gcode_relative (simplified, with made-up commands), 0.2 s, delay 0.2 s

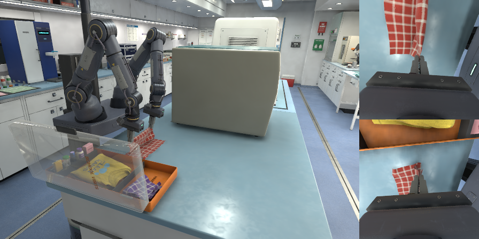R 323 -168 89, -18 5 -98, -98 0 18, 2. L 323 44 89, -18 -6 -98, -98 2 18, 2. Base. Camera 932 -1031 579, -35 87 -34, 93 38 2

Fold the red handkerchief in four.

T1 G91 G1 X-20.1 Y0.4 Z-5.0 A0.1 B0.9 C0.0 S0.0
T2 G91 G1 X-20.2 Y0.7 Z-5.1 A0.0 B0.8 C0.0 S0.0
